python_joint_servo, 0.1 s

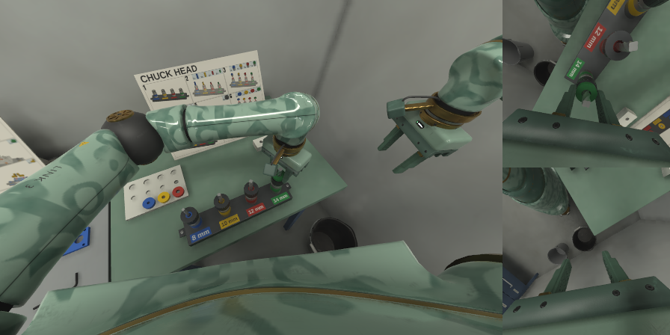R joints 71 88 -60 131 -126 117 95, 321 -378 215, 0 0 -100, 100 -1 0, 58. L joints 81 -8 -87 86 113 -115 -100, 361 -121 127, 0 0 -100, 78 62 0, 37. Torso joints 378. Base. Camera 122 -9 542, 54 -7 -84, -12 -99 0
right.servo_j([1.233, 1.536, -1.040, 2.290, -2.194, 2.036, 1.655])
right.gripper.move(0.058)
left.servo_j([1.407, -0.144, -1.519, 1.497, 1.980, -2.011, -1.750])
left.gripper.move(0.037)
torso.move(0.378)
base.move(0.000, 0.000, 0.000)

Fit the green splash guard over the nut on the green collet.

left.servo_j([1.397, -0.143, -1.523, 1.496, 1.965, -2.003, -1.755])
left.gripper.move(0.027)
